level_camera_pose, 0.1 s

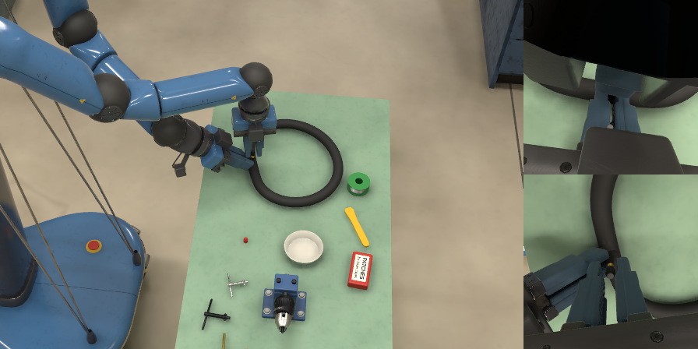R 13 1527 1310, 0 100 0, 99 0 13, 15. L -4 1567 1305, 75 64 14, 18 0 -98, 8. Base. Camera 1599, 2 78 63, 100 -2 0
R503882577500600500599500513015 L499892576575564514518500402008 B500500500

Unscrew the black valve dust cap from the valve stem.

R503882577500600500594500465015 L499892576575564514518500402000
